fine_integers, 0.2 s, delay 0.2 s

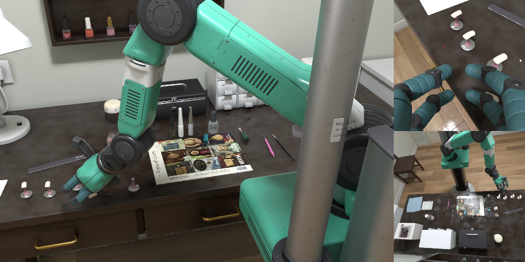R 388 518 808, 39 59 -71, 83 -56 0, 15, tips 18 -16 147, 18 15 147, -18 15 147, -18 -15 147. Camera -458 405 1459, 83 -19 -52, -23 -97 -1
38825,51848,80826,-23012,-12242,-9524,1508,1842,-1559,14671,1842,1549,14672,-1842,1543,14660,-1842,-1543,14662

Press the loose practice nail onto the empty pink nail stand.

40044,50909,81512,-20900,-13428,-9253,1992,1842,-1816,14671,1842,1819,14671,-1842,1714,14715,-1842,-1713,14718
